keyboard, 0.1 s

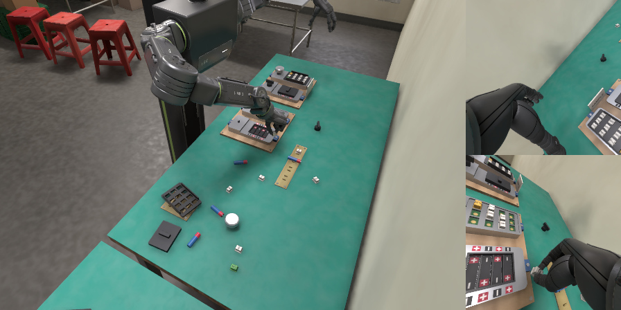R 154 692 794, -1 100 0, 95 1 31, 1, tips 13 30 104, 14 49 105, 6 38 53, -9 35 47, -18 35 43. L 383 498 1266, 0 100 0, -79 0 62, 81, tips 13 10 103, 18 -89 104, 3 -90 105, -11 -90 102, -24 -88 86. Base. Camera 763, 0 72 70, 100 0 0

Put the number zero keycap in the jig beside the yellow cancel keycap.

R> a3 r1 w16 e4 x1
